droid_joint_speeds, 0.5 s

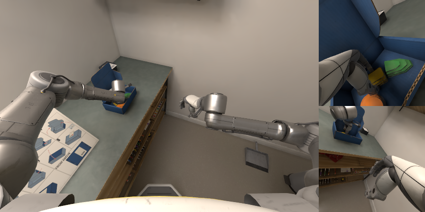R joints 37 58 -64 131 21 -62 61, 547 -156 151, 8 4 -100, 90 43 9, 51, tips 13 17 134, 25 84 135, 7 85 135, -11 43 71. L joints 71 40 -111 71 49 -59 125, 761 324 19, 1 1 -100, -64 -77 -1, 31, tips 12 -12 134, 16 -71 136, 7 -48 68, -11 -47 60. Torso joints 869. Base. Head 0 50. Camera 132 -1 703, 63 0 -77, 0 -100 0

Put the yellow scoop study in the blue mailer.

[0.00, 0.00, 0.00, 0.00, 0.00, 0.00, 0.00, 0.50, 0.000, 0.000, 0.000, 0.000, 0.000, 0.000, 0.000, 0.000, 0.000, 0.000, 0.000, 0.000, 0.00, 0.00, 0.00, 0.00, 0.00, 0.00, 0.00, 0.66, -0.002, 0.029, 0.002, -0.003, -0.026, 0.004, 0.000, 0.000, 0.000, 0.000, 0.000, 0.000, 0.000, 0.000, 0.000, 0.000, 0.00, 0.00]
